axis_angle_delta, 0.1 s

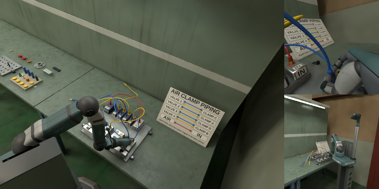R -27 -529 62, 35 -69 -64, -81 -56 15, 2, tips 24 34 106, 19 56 106, 6 45 63. Base. Camera -568 -117 1156, 54 -48 -70, -59 -80 9

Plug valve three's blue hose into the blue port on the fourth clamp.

position: 0.2 0.1 -1.2; rotation: 0.92 -0.39 0.00 0.7; gripper: 0.0; thumb: -0.3 2.0 -1.2; index: 0.4 -1.9 -1.0; middle: 0.0 0.0 0.0
base: 0.0 0.0 0.0
